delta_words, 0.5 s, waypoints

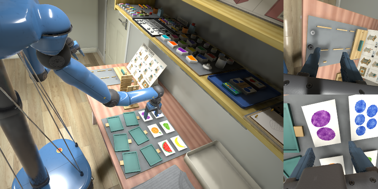R 215 894 847, 0 100 0, 89 0 45, 78. L -369 744 1257, 41 85 33, 79 -52 34, 46. Base. Camera 954, 11 64 76, 99 -17 0

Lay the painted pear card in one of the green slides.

R right 0 L right 0 tipaway 0 B535424501
